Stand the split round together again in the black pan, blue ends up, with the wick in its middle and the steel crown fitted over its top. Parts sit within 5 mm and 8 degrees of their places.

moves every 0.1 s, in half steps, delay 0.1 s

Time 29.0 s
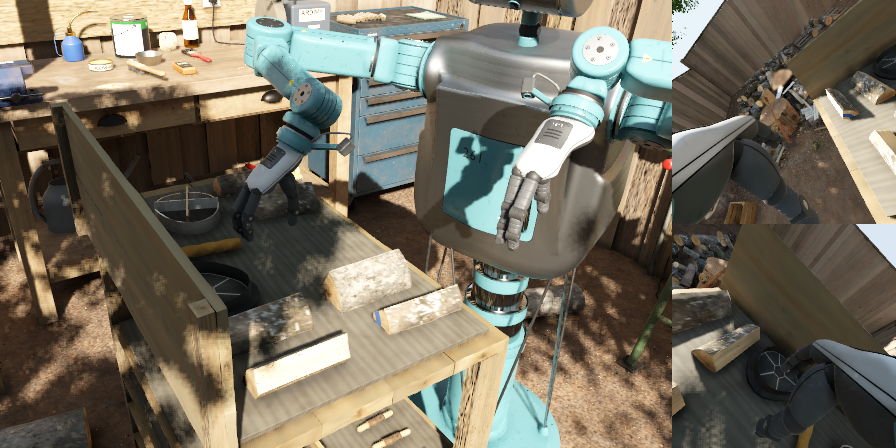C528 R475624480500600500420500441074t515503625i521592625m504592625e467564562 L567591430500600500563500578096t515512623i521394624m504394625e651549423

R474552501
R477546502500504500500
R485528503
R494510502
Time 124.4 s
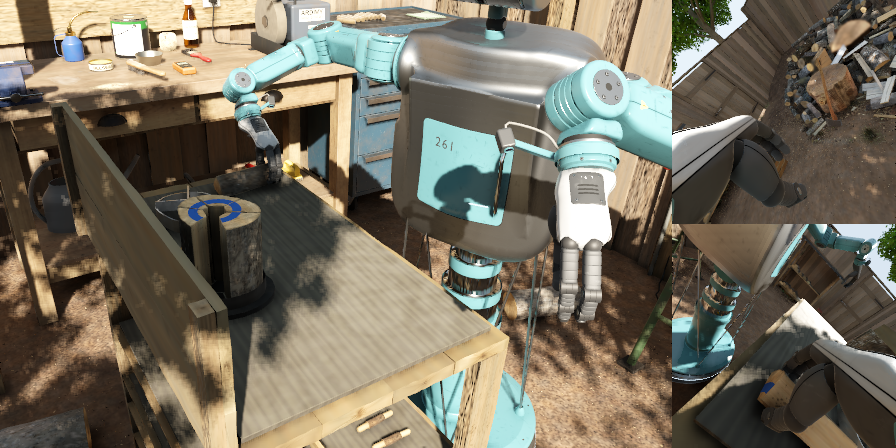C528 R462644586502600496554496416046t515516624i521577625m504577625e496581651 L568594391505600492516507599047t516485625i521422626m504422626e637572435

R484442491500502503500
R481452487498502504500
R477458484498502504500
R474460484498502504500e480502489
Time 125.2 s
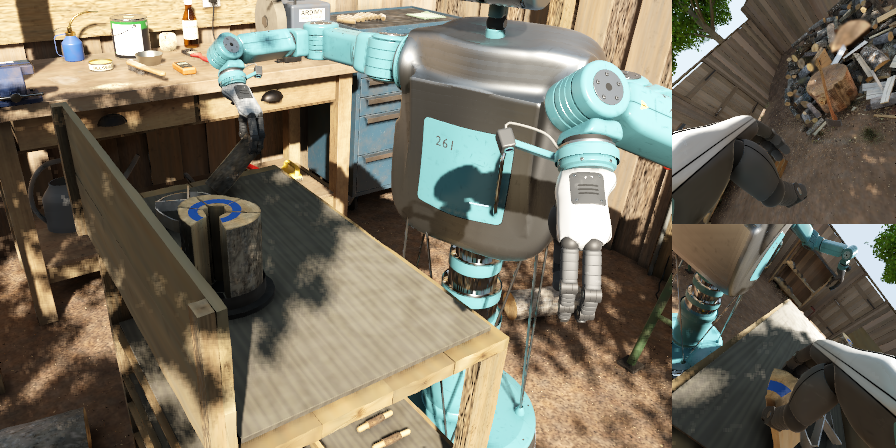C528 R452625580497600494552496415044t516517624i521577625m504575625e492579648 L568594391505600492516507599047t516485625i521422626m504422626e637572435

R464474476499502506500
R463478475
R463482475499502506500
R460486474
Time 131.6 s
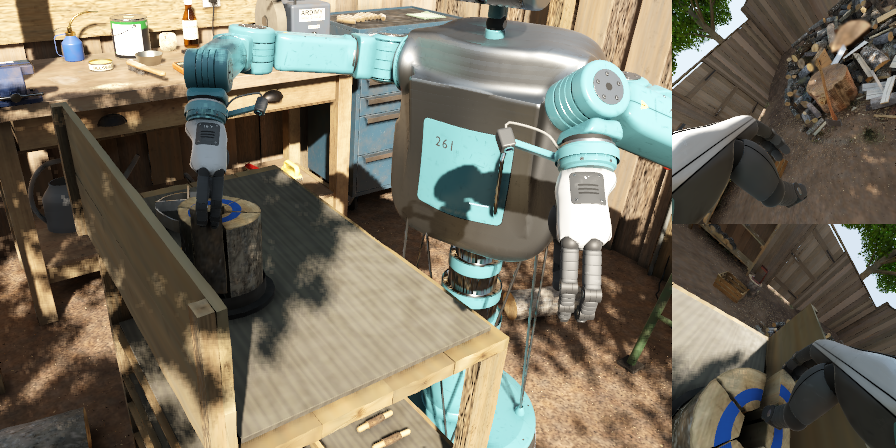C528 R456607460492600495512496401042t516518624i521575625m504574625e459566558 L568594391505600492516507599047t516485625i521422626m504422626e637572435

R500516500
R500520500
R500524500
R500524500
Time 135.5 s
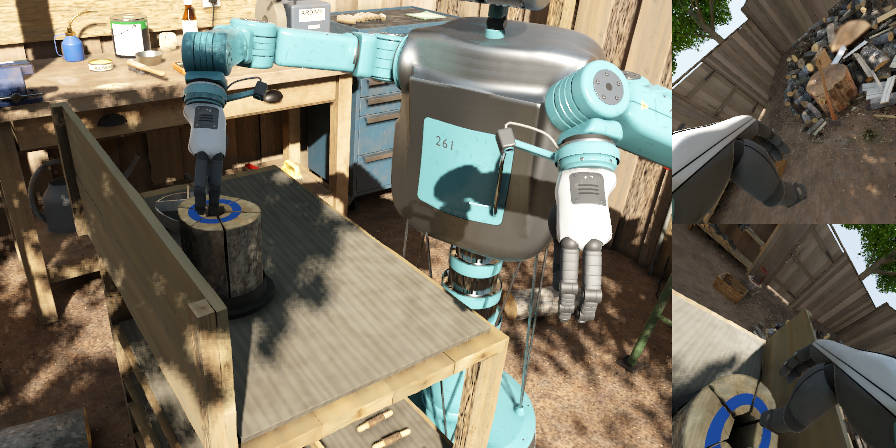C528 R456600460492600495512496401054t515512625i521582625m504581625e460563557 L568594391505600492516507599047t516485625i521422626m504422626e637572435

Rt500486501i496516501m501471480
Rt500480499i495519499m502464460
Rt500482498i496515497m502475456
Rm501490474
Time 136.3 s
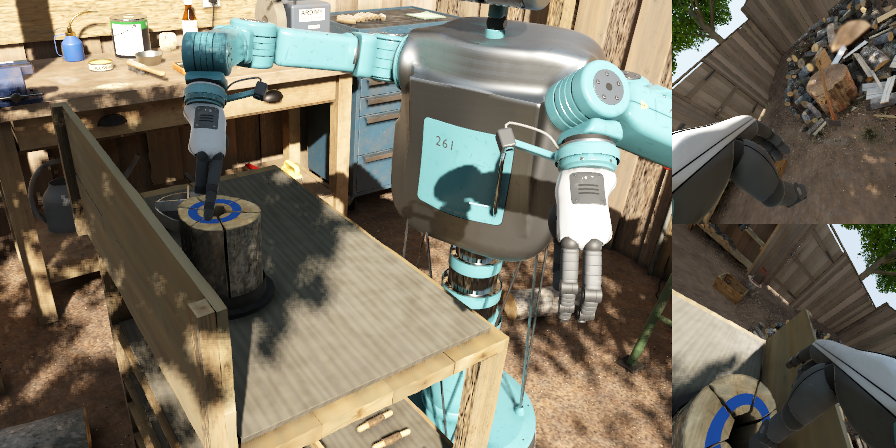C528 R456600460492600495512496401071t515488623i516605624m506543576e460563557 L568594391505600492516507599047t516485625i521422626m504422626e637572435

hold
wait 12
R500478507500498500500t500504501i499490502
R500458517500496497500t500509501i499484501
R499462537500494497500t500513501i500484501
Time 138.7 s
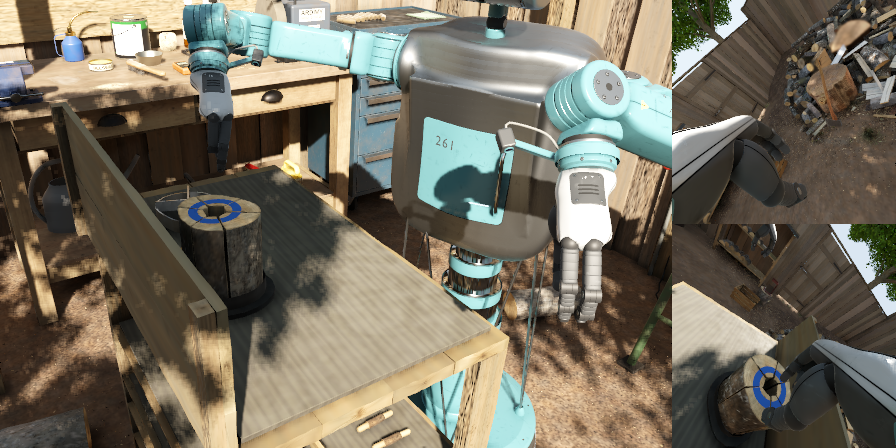C528 R455594486496600496522497402029t515515625i515575625m506543574e455563578 L568594391505600492516507599047t516485625i521422626m504422626e637572435

R499512564503492498500t500504500m500500501e500512559
R498518560503494498500t500504500i500498500m500500501
R500526559502494496500t500502500i500502500
R499540552500494497500
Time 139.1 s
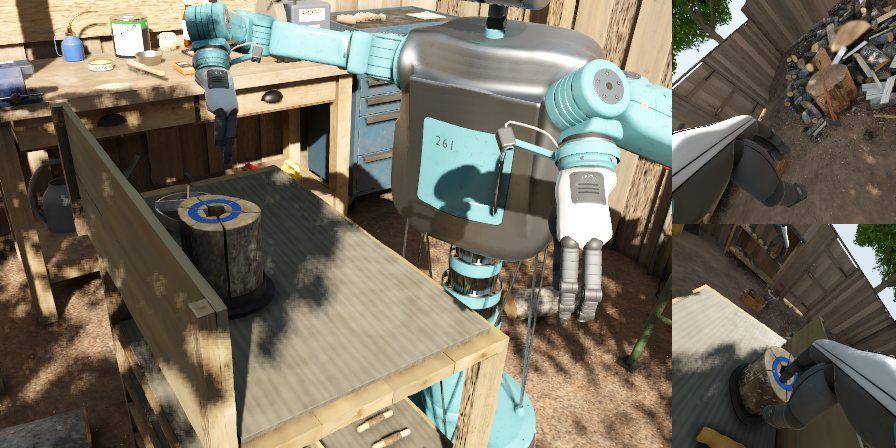C528 R455597499497600497526498404023t515519625i515571625m506543574e455565591 L568594391505600492516507599047t516485625i521422626m504422626e637572435

R498548543502492499500
R499554533502492499500i500501500
R500560524503494498500
R500564514503494498500
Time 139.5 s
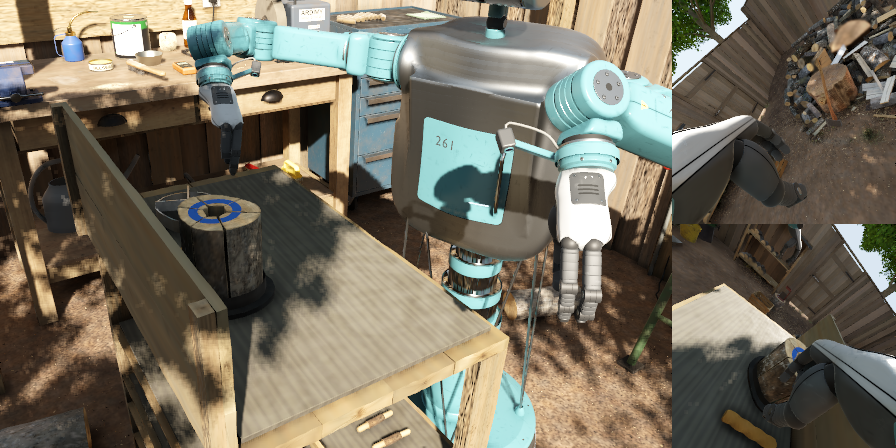C528 R455607507498600497531498405023t515520625i515574625m506543574e456569600 L568594391505600492516507599047t516485625i521422626m504422626e637572435

R500566507502494499500
R500566503502494499500
R498566501502494499500
R499566498502492499500
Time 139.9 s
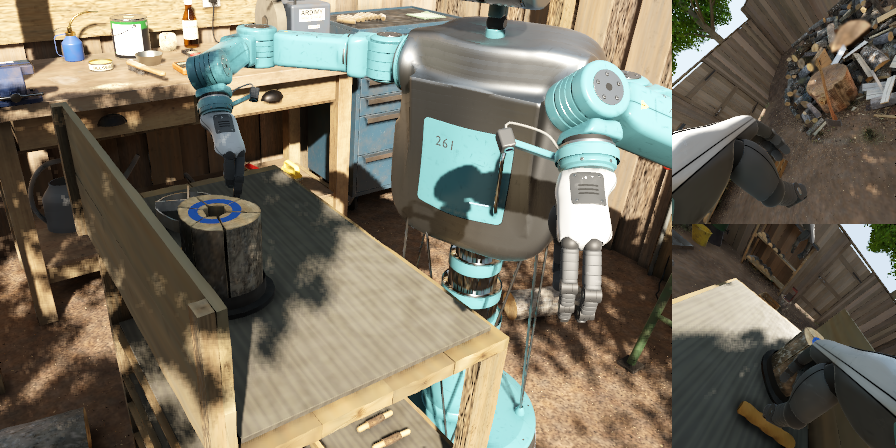C528 R455621509499600499535499407023t515520625i515574625m506543574e456573601 L568594391505600492516507599047t516485625i521422626m504422626e637572435

R499564498502494499500
R500562500502496499500e498512490
R500556500e499510496
R500534500e499506496
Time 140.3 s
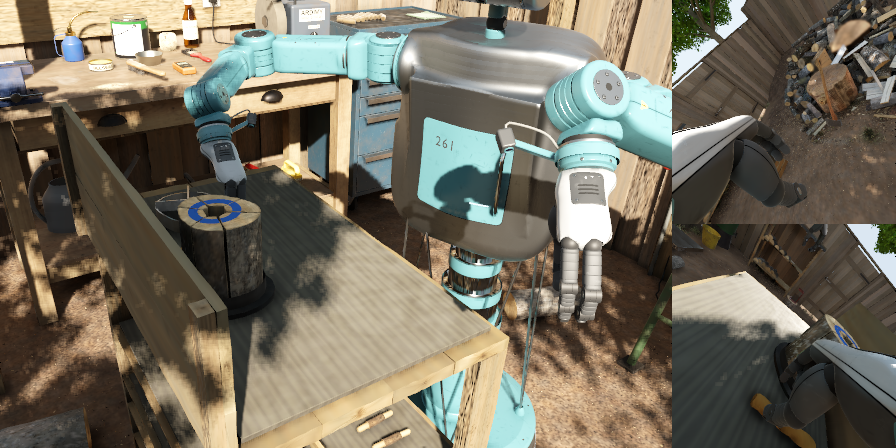C528 R455634509500600500539500408023t515520625i515574625m506543574e456577599 L568594391505600492516507599047t516485625i521422626m504422626e637572435

hold
R500500500
hold
hold
R500508500500498500500
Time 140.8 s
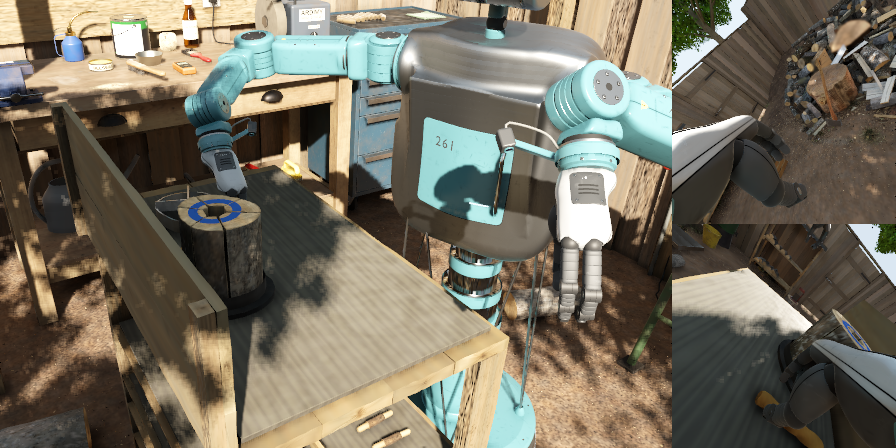C528 R455637509500600500539500408023t515520625i515574625m506543574e456578599 L568594391505600492516507599047t516485625i521422626m504422626e637572435

R500518500
R500528497
R500534500
R500536500
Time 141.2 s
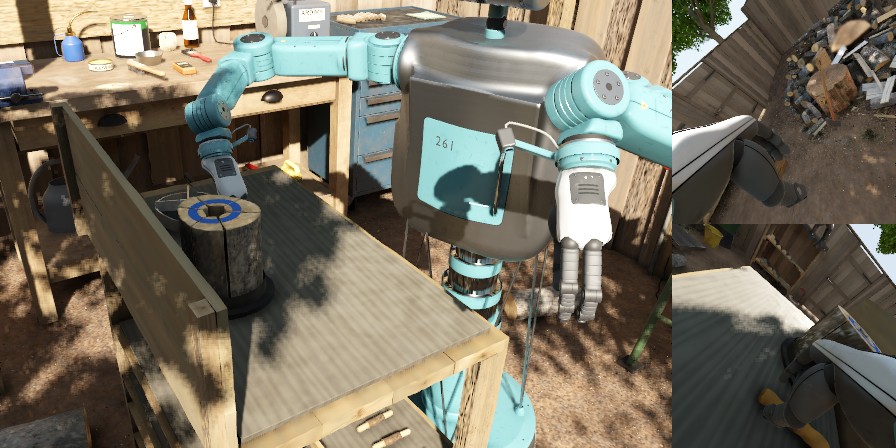C528 R455641508500600500540500408023t515520625i515574625m506543574e456579598 L568594391505600492516507599047t516485625i521422626m504422626e637572435

R500534500t500502500i500498500
R502526499t500503500m500500499
R500518500i500498500m500500498
R500510500m500500501
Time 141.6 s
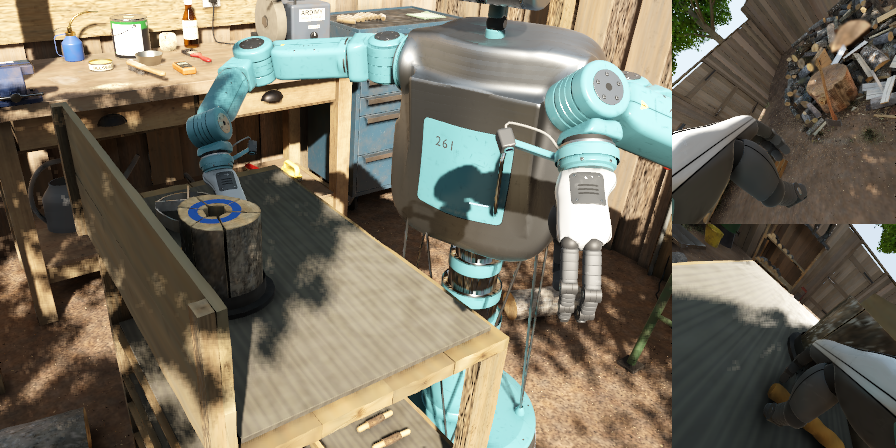C528 R455647508500600500540500408021t515522625i515572625m506543574e456581597 L568594391505600492516507599047t516485625i521422626m504422626e637572435

Rt500503500i500498500m500500499
Rt499500500i500499500m500500501
Rt500502500i500498500
Rt500505500i500496500
hold
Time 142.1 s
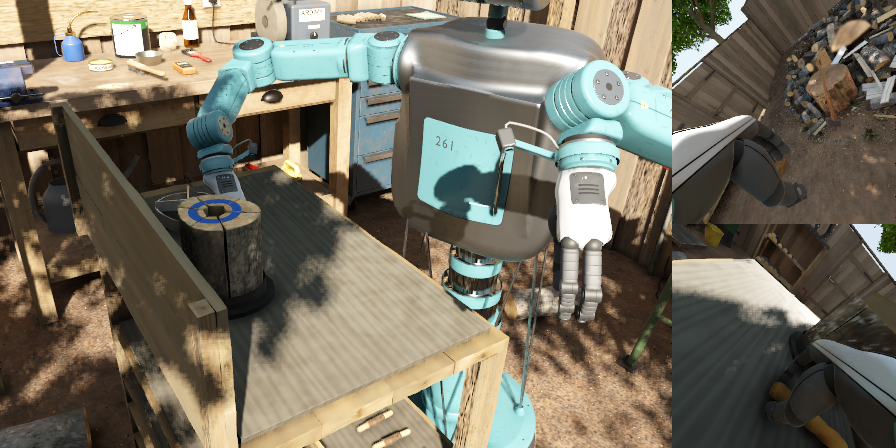C528 R455648508500600500540500408018t515524625i516570625m506543574e456582597 L568594391505600492516507599047t516485625i521422626m504422626e637572435

Rt500505500i500496500
Rt500505500i500496500
Rt500505500i500496500
Rt500502500i500498500
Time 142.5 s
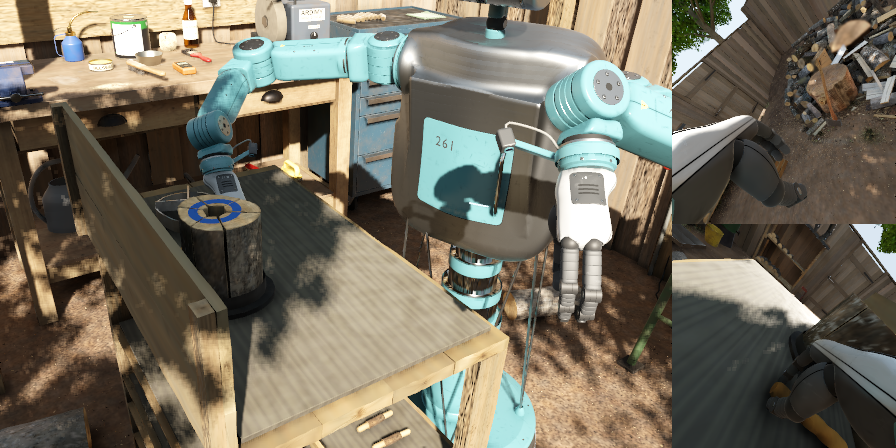C528 R455648508500600500540500408010t515530625i516566626m506543574e456582597 L568594391505600492516507599047t516485625i521422626m504422626e637572435

Rt500502499i500498499m500500499
Rm500500498
Rt500504499i500496499m500500497
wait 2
R507476503498500501500
R515454504498500504500
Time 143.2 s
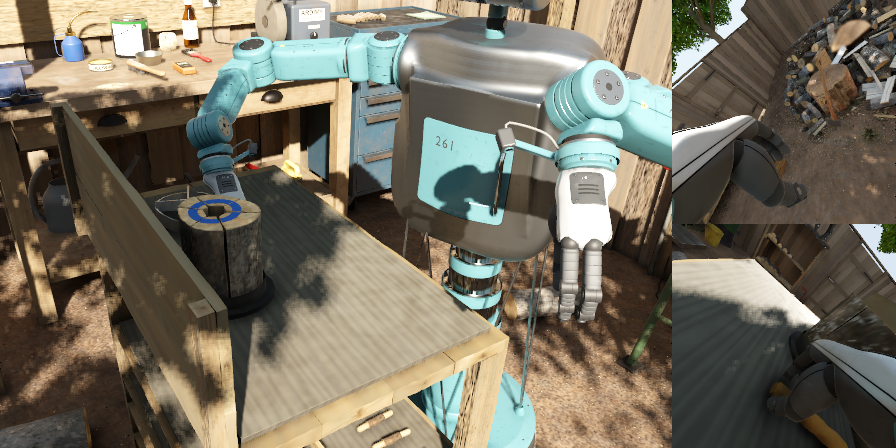C528 R455648509500600500540500408009t515531625i515565625m506543571e456582597 L568594391505600492516507599047t516485625i521422626m504422626e637572435

R515444507498500504500
R511448505500500503500
R503452500500500503500
R496454498498500504500
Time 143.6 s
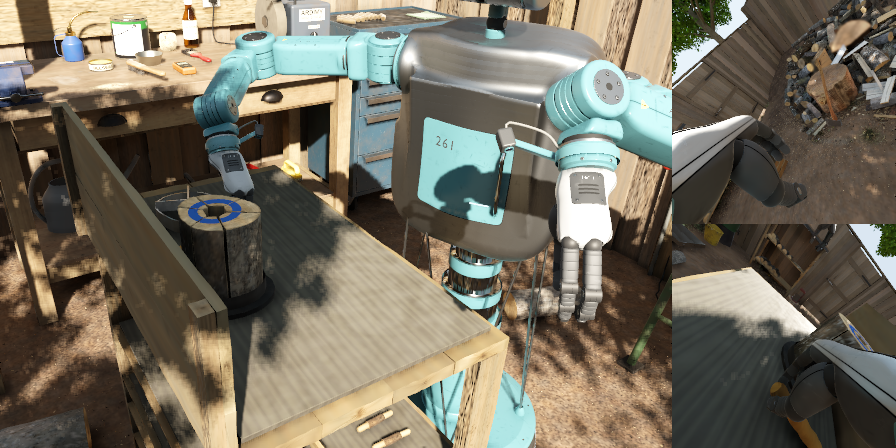C528 R458637509497600499540500408009t515531625i515565625m506543571e456578601 L568594391505600492516507599047t516485625i521422626m504422626e637572435

R490456497498500504500
R485458493
R480462489500500503500e498484494
R475464488498500504500e498484490
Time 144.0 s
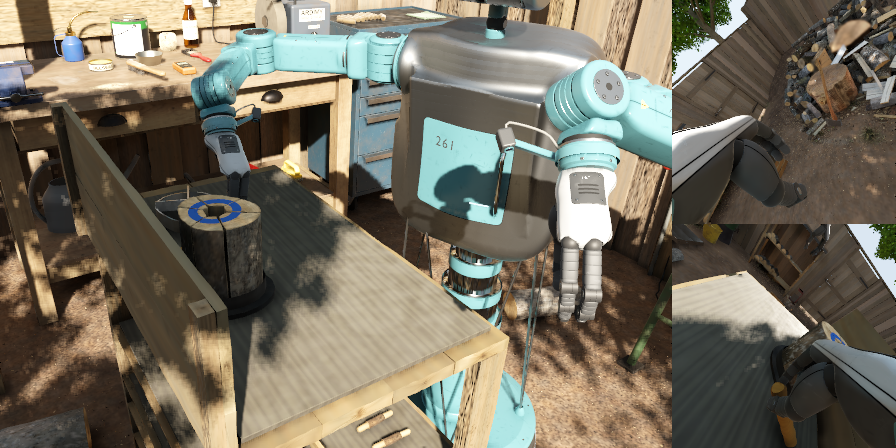C528 R455628508495600498540500408009t515531625i515565625m506543571e456576601 L568594391505600492516507599047t516485625i521422626m504422626e637572435

R471466486498500504500
R467470484498500504500
R461472483
R459476483500500503500
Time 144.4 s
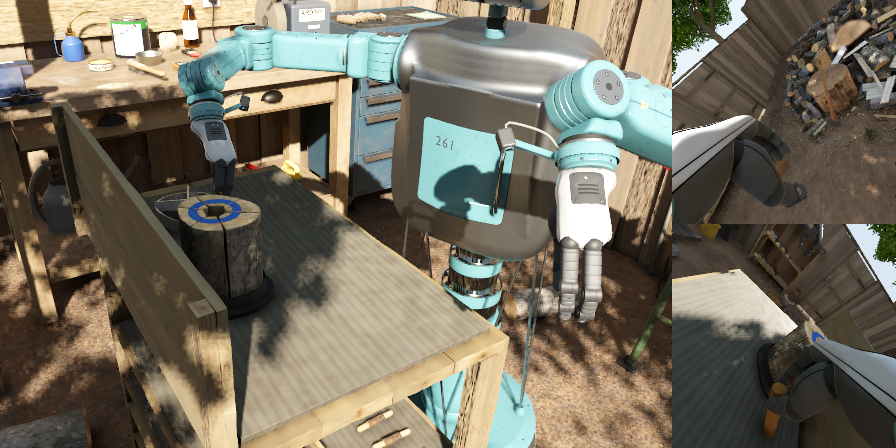C528 R449621505492600496540499408009t515531625i515565625m506543571e456574598 L568594391505600492516507599047t516485625i521422626m504422626e637572435

R457480481499500506500
R456484482
R455488480498500504500
R455492480498500504500
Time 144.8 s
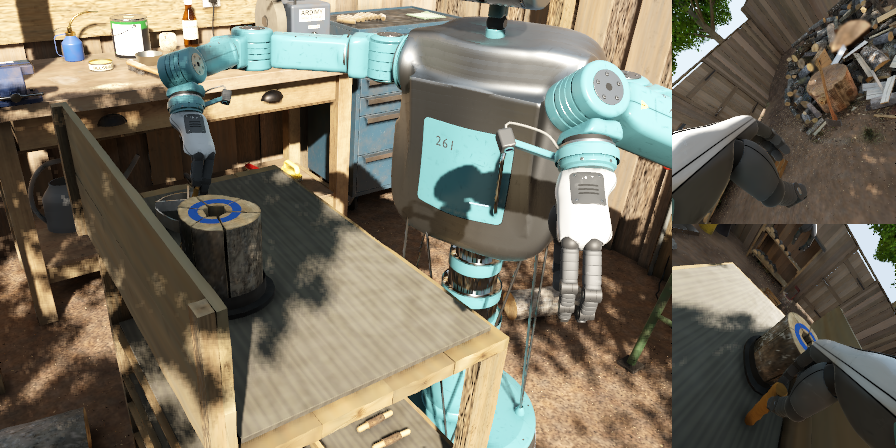C528 R440617502490599496540500408009t515531625i515565625m506543571e455573593 L568594391505600492516507599047t516485625i521422626m504422626e637572435

R453496479499500506500
R457496481
R471492486502500496500
R487484495505500487500
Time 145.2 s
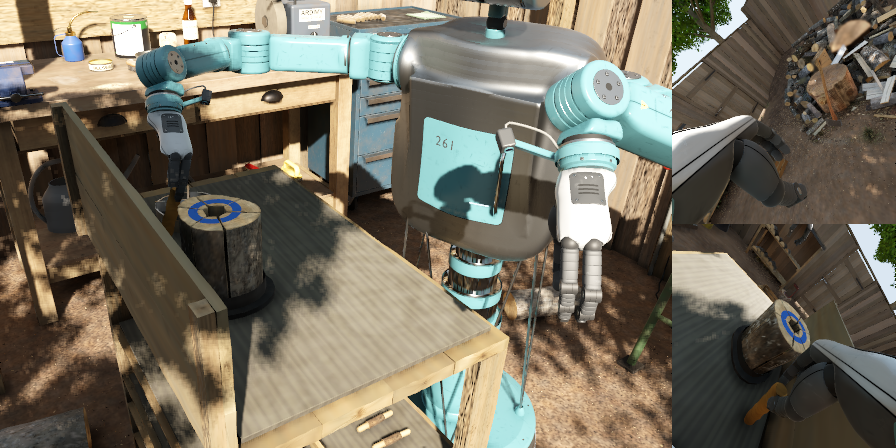C528 R431616498488599495540500408009t515531625i515565625m506543571e454573586 L568594391505600492516507599047t516485625i521422626m504422626e637572435

R494480499506500484500
R499480498507502485500
R499486498505500489500
R499494498502500496500
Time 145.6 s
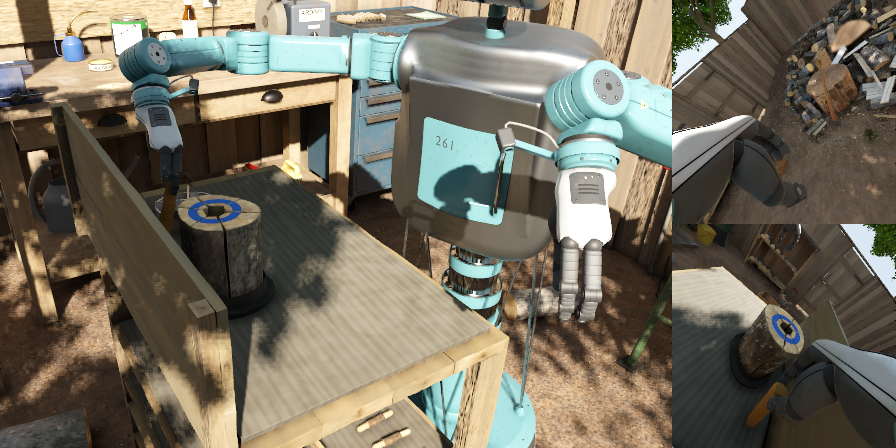C528 R430612497499600499539500408009t515531625i515565625m506543571e454572579 L568594391505600492516507599047t516485625i521422626m504422626e637572435

hold
hold
hold
R504470495500512497500t500507498i501493498m500500498e501480504
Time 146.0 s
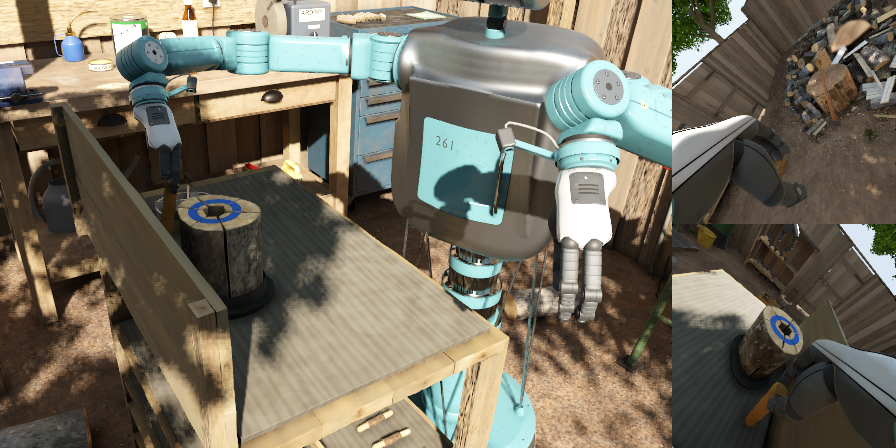C528 R430612497500600500540500408009t515531625i515565625m506543571e455572578 L568594391505600492516507599047t516485625i521422626m504422626e637572435

R508440490503522493500t500509498i501491498m500500497e502466499
R511414488503532490500m500500497e502458496
R514406485503536490500m500500497e504456495
R513398484502538489500m500500497
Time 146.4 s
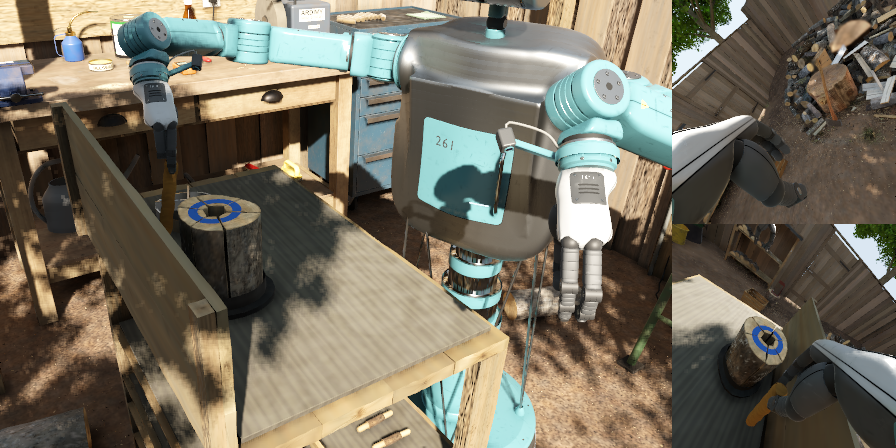C528 R432599495505600501523500403008t515531625i515565625m507543568e455566578 L568594391505600492516507599047t516485625i521422626m504422626e637572435

R513398484502538489500m500500497
R518400480501538487500
R523404474499540488500m500501498
R536422458499540488500
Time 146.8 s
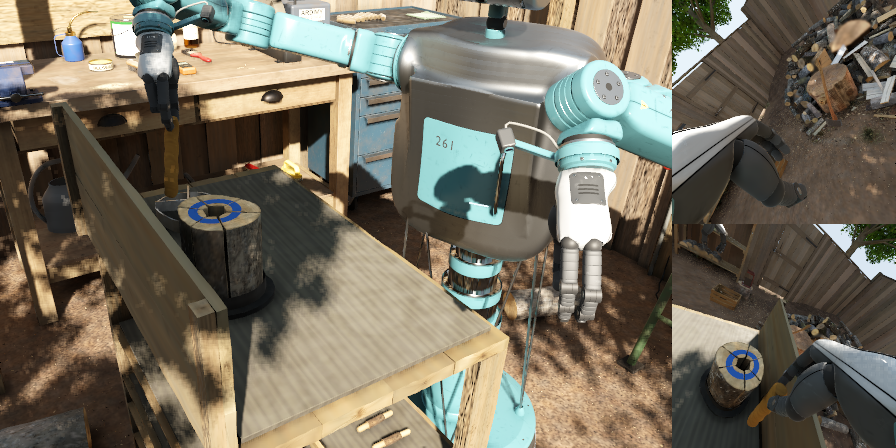C528 R435578491513599500496500400008t515531625i515565625m507543565e457557576 L568594391505600492516507599047t516485625i521422626m504422626e637572435

R549446444499538488500e517460476
R561484433498538490500
R562512432498534490500
R555528439497522492500
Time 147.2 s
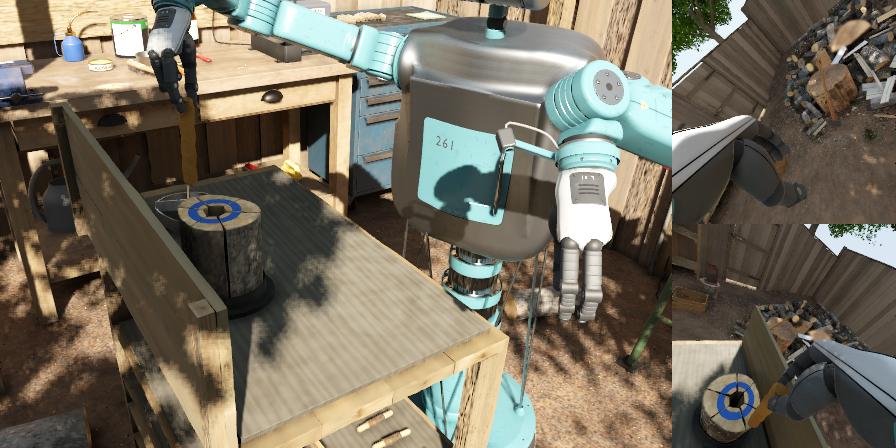C528 R446570479520598494469500405008t515531625i515565625m507544564e460549571 L568594391505600492516507599047t516485625i521422626m504422626e637572435

R543528453
R525518473
hold
hold
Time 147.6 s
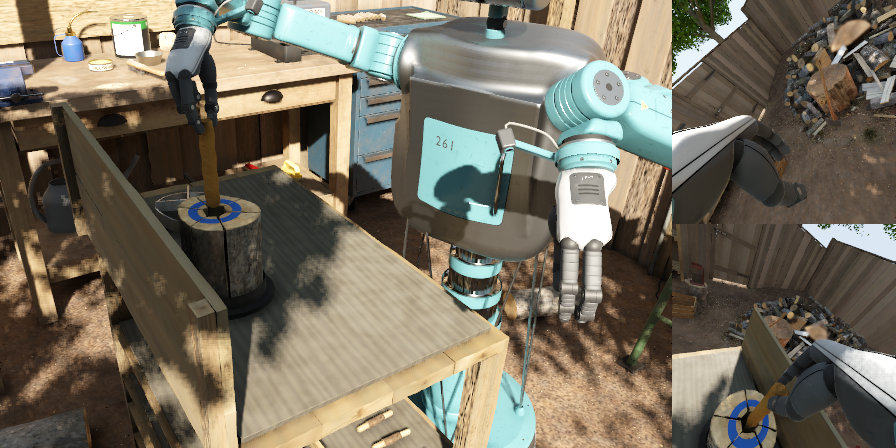C528 R454574471522597492463501407008t515531625i515565625m507544564e460550566 L568594391505600492516507599047t516485625i521422626m504422626e637572435

hold
R500500500
hold
R501500502
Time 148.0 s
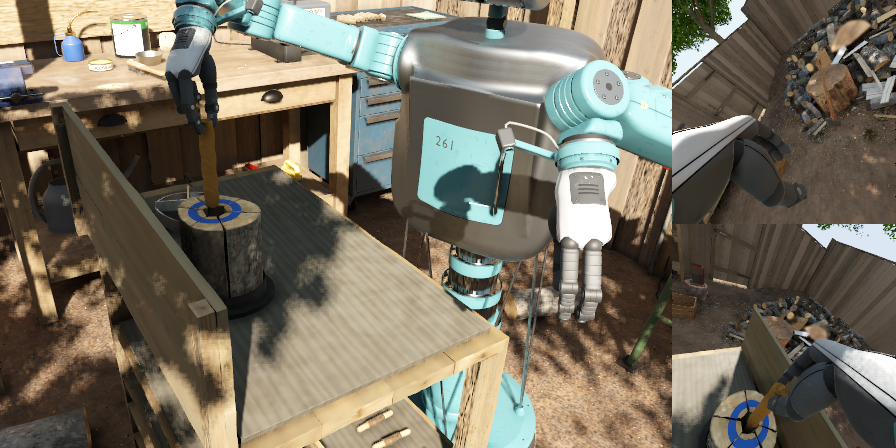C528 R453574471522597492463500407008t515531625i515565625m507544564e460550566 L568594391505600492516507599047t516485625i521422626m504422626e637572435

R501500502499500498500
R501504502
R501510502
R501516502
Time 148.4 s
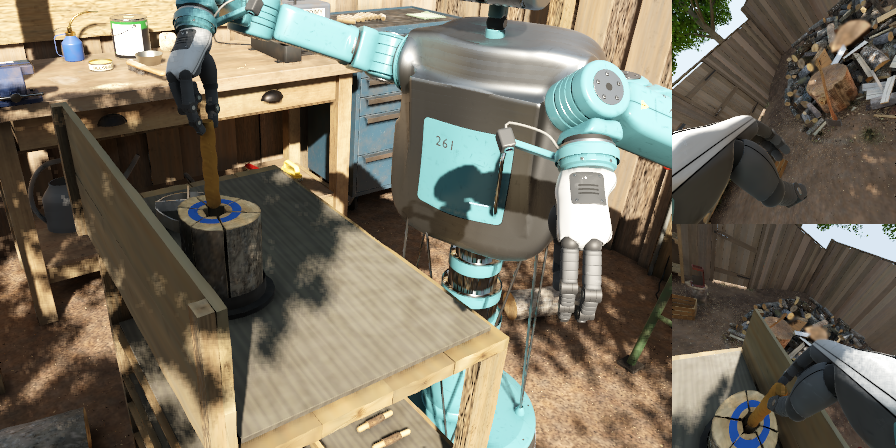C528 R454575471522597491463500407008t515531625i515565625m507544564e460550566 L568594391505600492516507599047t516485625i521422626m504422626e637572435

R500522500
R500532500
R500544500e494512509
R500554500
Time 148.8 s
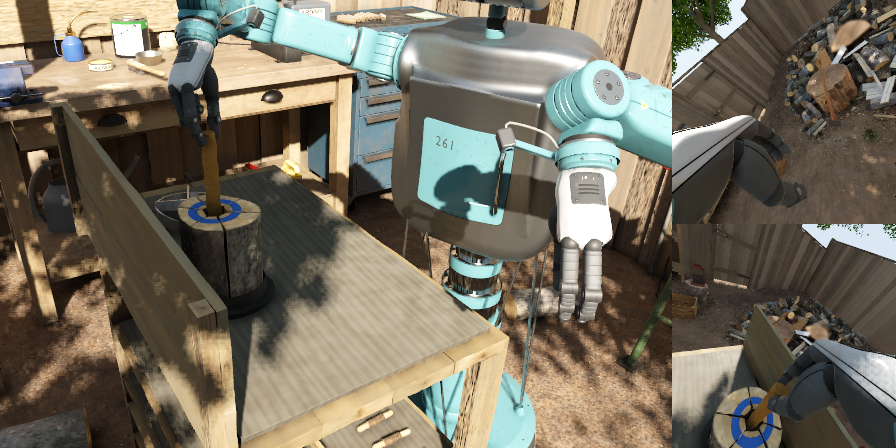C528 R454582471522597491463500407008t515531625i515565625m507544564e459553568 L568594391505600492516507599047t516485625i521422626m504422626e637572435

R500558500
R500564500
R500568500
R500574500
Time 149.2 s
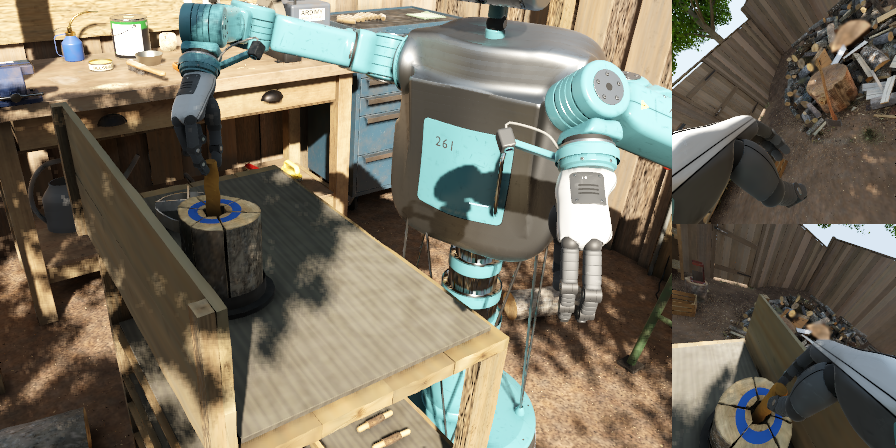C528 R454593471522597491463500407008t515531625i515565625m507544564e458557569 L568594391505600492516507599047t516485625i521422626m504422626e637572435

R498576501e493526505
R500562500e496518505
R500540500
R500520500
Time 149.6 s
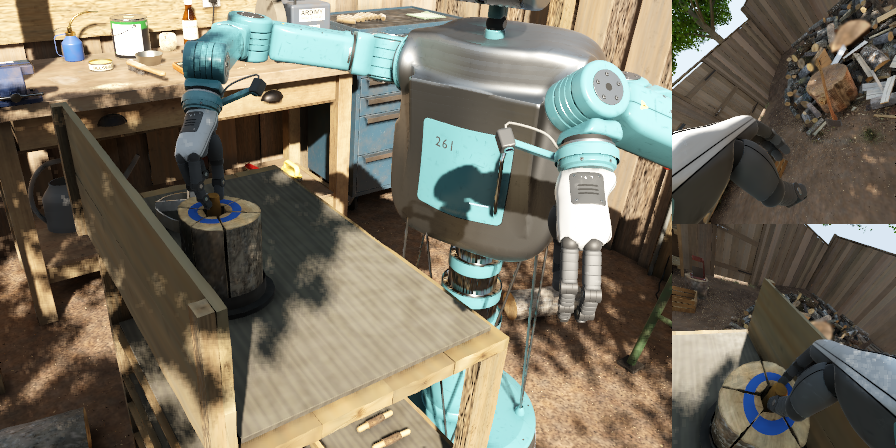C528 R454606471522597491463500407008t515531625i515565625m507544564e456562571 L568594391505600492516507599047t516485625i521422626m504422626e637572435

hold
hold
hold
Rt500505499i500496499
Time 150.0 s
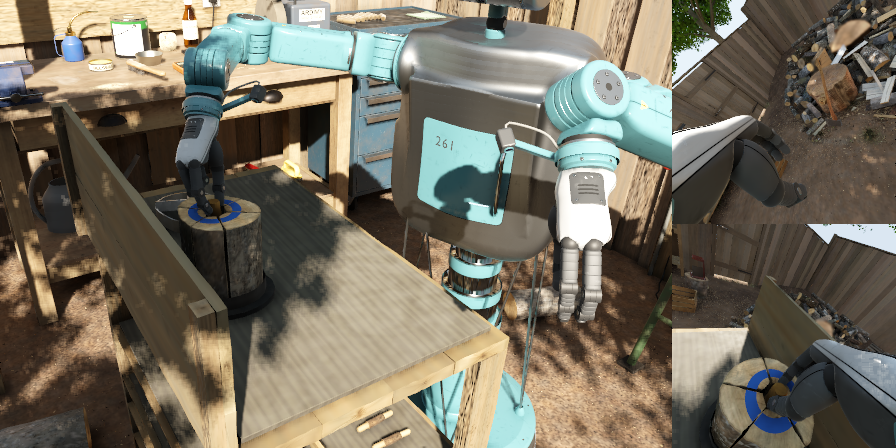C528 R454608471522597491463500407008t515531625i515565625m507544564e456563571 L568594391505600492516507599047t516485625i521422626m504422626e637572435

Rt501500500i500499500
Rt500499500i500501500
Rt500498500i500502500
Rt500498500i500502500
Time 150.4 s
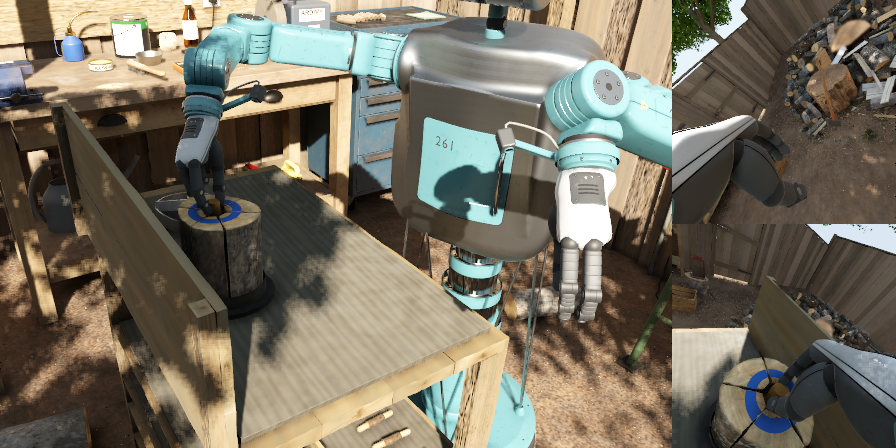C528 R454608471522597491463500407011t515530625i515566626m507544564e456563571 L568594391505600492516507599047t516485625i521422626m504422626e637572435

Ri500502500
Rt500497500i500501500m500499503
Rt500498500i500499500m500500506
Rm500499507
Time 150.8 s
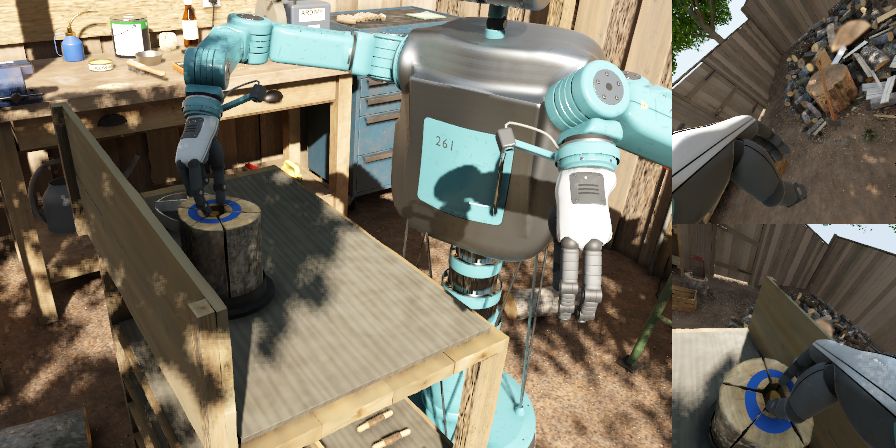C528 R454608471522597491463500407014t515527625i515568626m507544565e456563571 L568594391505600492516507599047t516485625i521422626m504422626e637572435

Rm500498504
Rm500499504
hold
Rm499501503
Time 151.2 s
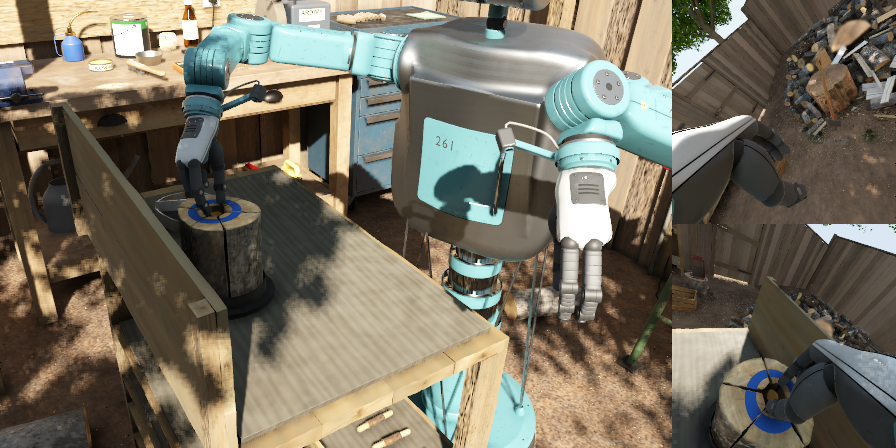C528 R454608471522597491463500407013t515527625i515567626m507542572e456563571 L568594391505600492516507599047t516485625i521422626m504422626e637572435

hold
hold
Rm500501501
hold
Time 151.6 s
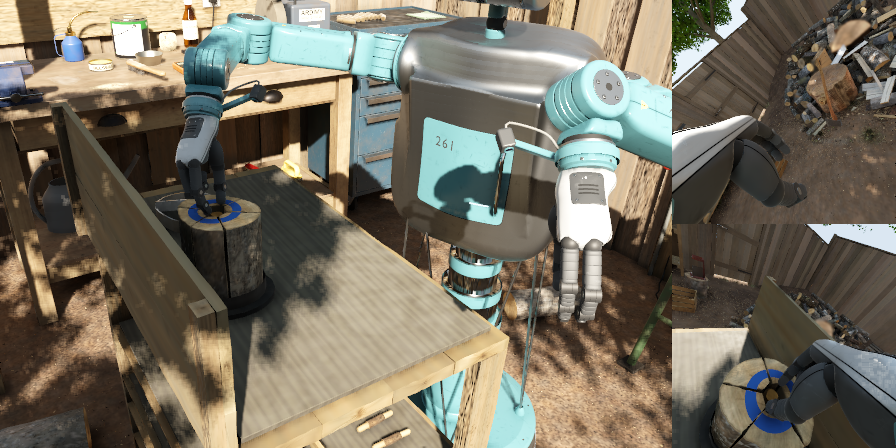C528 R454608471522597491463500407013t515527625i515567626m506543574e456563571 L568594391505600492516507599047t516485625i521422626m504422626e637572435

hold
hold
hold
hold
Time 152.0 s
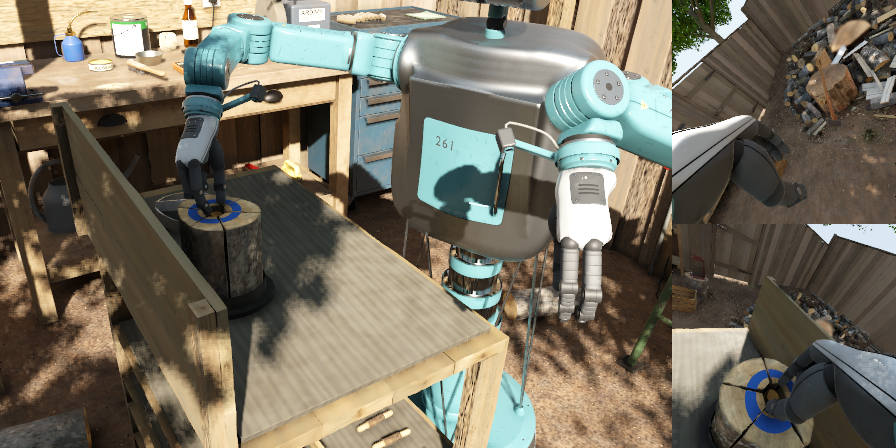C528 R454608471522597491463500407014t515527625i515567626m506544574e456563571 L568594391505600492516507599047t516485625i521422626m504422626e637572435

hold
hold
hold
hold
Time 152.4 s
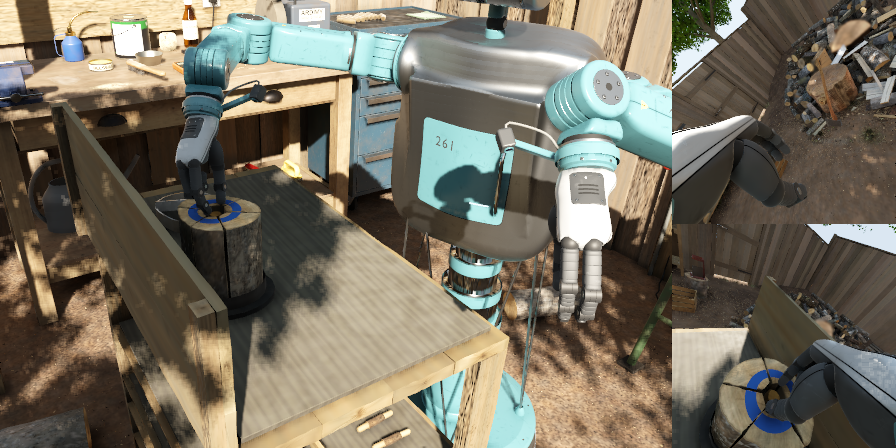C528 R454608471522597491463500407014t515527625i515567626m506544574e456563571 L568594391505600492516507599047t516485625i521422626m504422626e637572435

hold
R500488500
R500474500
R500454500
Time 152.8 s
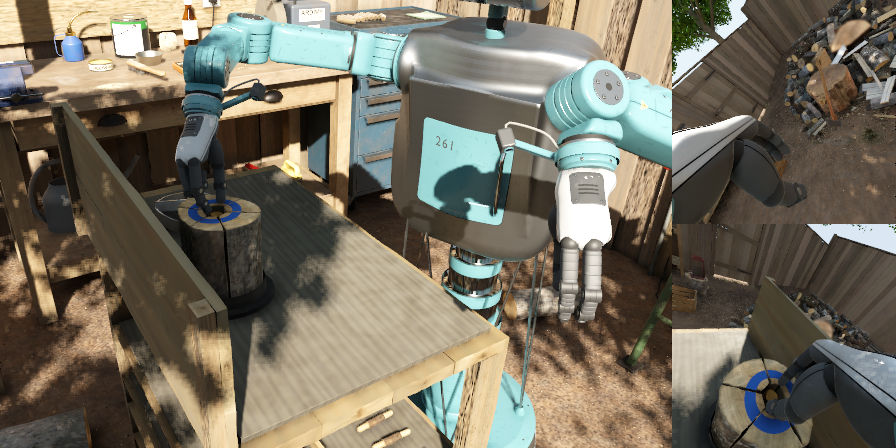C528 R454607471522597491463500407014t515527625i515567626m506544574e456563571 L568594391505600492516507599047t516485625i521422626m504422626e637572435

R502442499
R502442499
R500450500
R500470500
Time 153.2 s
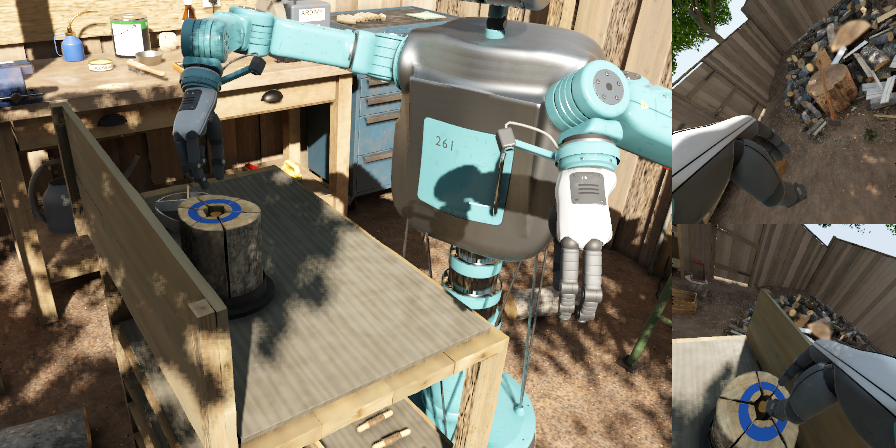C528 R454596471522597491463500407014t515527625i515567626m506544574e457559570 L568594391505600492516507599047t516485625i521422626m504422626e637572435

hold
hold
hold
hold
hold
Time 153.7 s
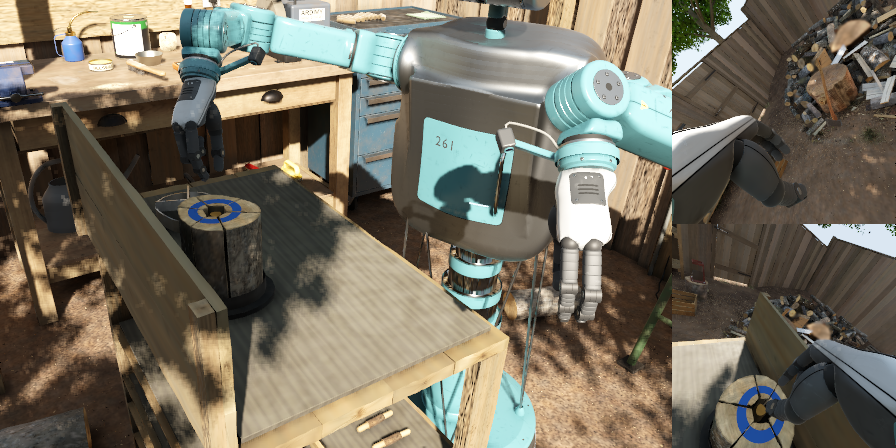C528 R454593471522597491463500407014t515527625i515567626m506544574e457558570 L568594391505600492516507599047t516485625i521422626m504422626e637572435

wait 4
Rt500495500i500507501m500500505
Rt500483502i501519502m499506525
Rt500470500i501530500m498530544
Rt501468498i504529498m499553543
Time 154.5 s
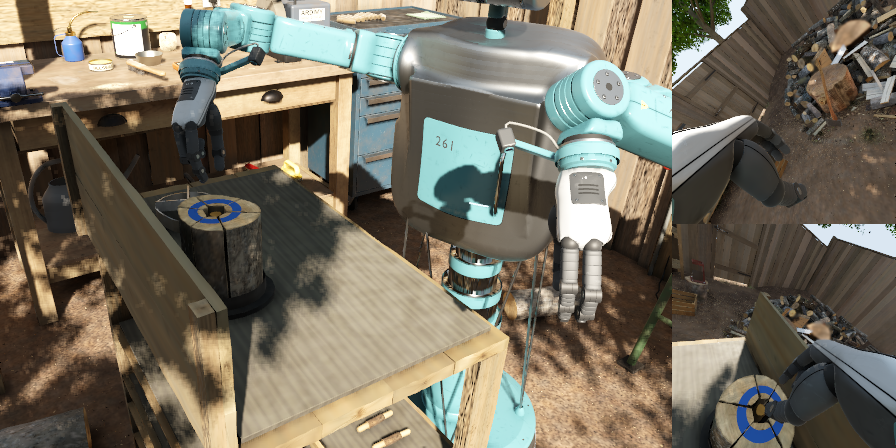C528 R454593471522597491463500407023t515521626i515575627m505543583e457558570 L568594391505600492516507599047t516485625i521422626m504422626e637572435

Rt501477497i504519497m501550525
Ri503509497m499534507
Ri502504499m499517500
hold
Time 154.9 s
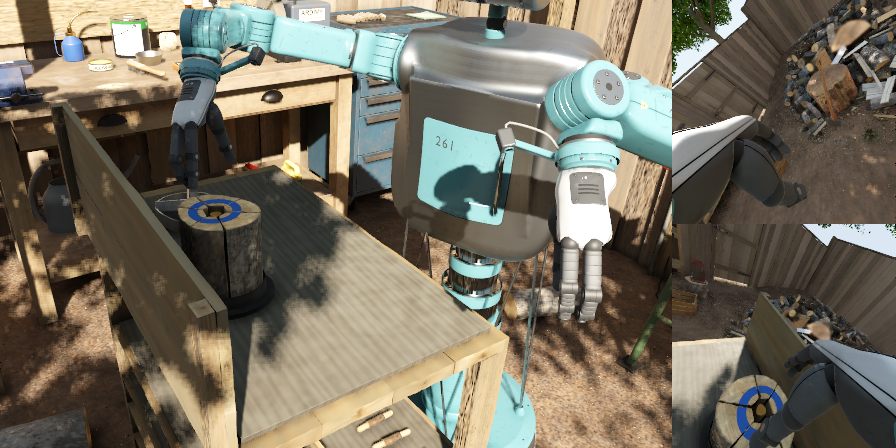C528 R454593471522597491463500407096t516490624i520604625m505598626e457558570 L568594391505600492516507599047t516485625i521422626m504422626e637572435

hold
hold
hold
R490504521501490502500t499508501i500497501m500497500
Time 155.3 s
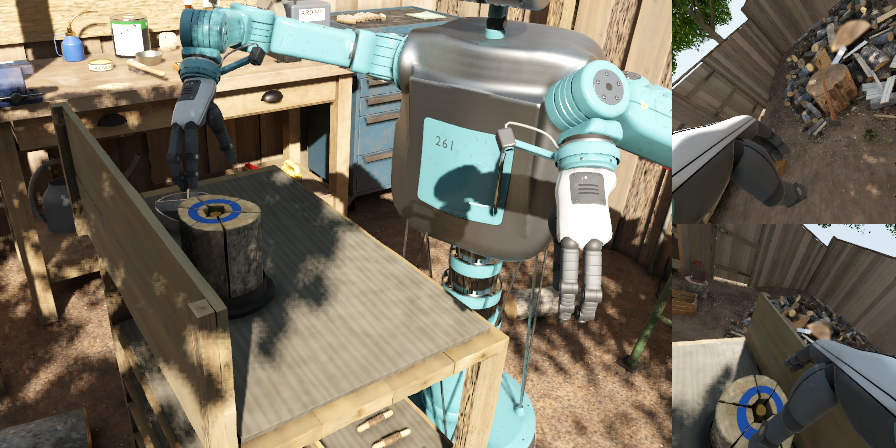C528 R454593471522597491463500407096t516488623i521606624m504606625e457558570 L568594391505600492516507599047t516485625i521422626m504422626e637572435

R483510541502478503500t499514501i500491501m500491500
R478514552501472504500t500515501i500489501m500488500e491514536
R478514549501470504500t500513500i500488500m500488500e495510538
R478514549501472504500t500513500i500489500m500488500e494516533
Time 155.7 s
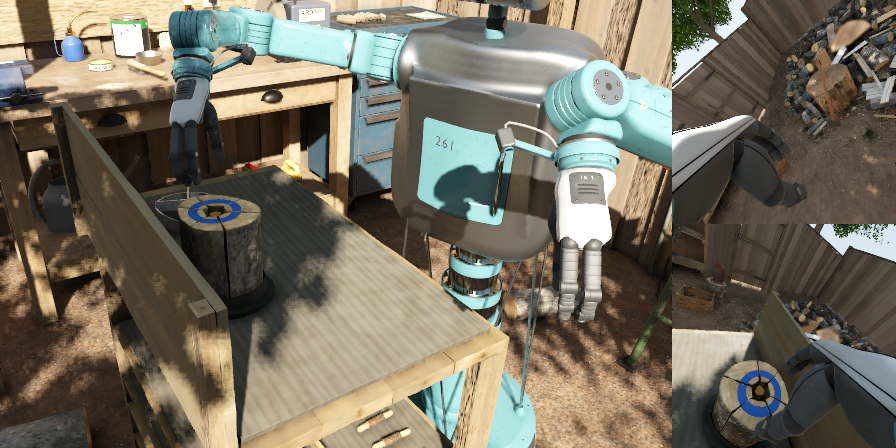C528 R450596481521598496480500402075t515504624i521594625m504594625e456561577 L568594391505600492516507599047t516485625i521422626m504422626e637572435

R479512551501472504500t500514500i500488500m500488500e495518531
R478514552501472504500t500515500i500488500m500488500e495518528
R477512550502472506500t500512500i500489500m500488500e497512524
R478518552502472506500i500488500m500488500e498512526
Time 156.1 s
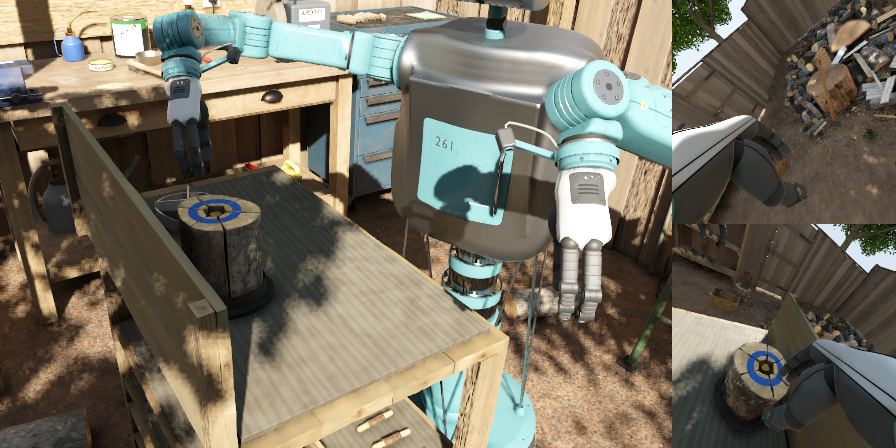C528 R446598490518598499497500400047t515519624i521581625m504581625e455563581 L568594391505600492516507599047t516485625i521422626m504422626e637572435

R480518548501470504500t500501500i501495500m500495500
R480520548501472504500t500501500i501494500m500495500
R478522549499472506500i500498500m500499500
R481522550499472506500t500506499i500495499m500498499
